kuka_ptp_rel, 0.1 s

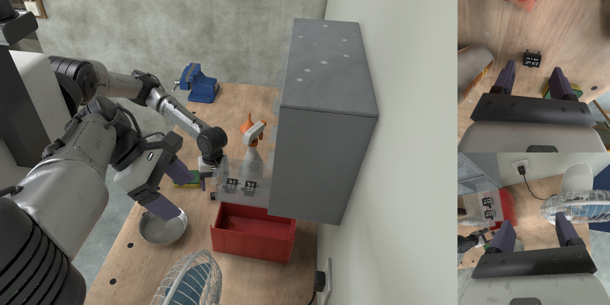R joints 120 16 -98 135 75 -90 119, 379 -13 455, 65 -1 -76, 0 -100 1, 72. L joints -4 59 -22 115 56 -76 -42, 344 375 63, 4 -14 -99, -96 -29 0, 62. Torso joints 526. Camera 549 -384 908, -15 73 -67, 98 20 0

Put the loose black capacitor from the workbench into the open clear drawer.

L: PTP_REL {A1 0.10, A2 -0.75, A3 -0.54, A4 -1.47, A5 -0.57, A6 0.80, A7 -0.84}
L: GRIP(54.0)
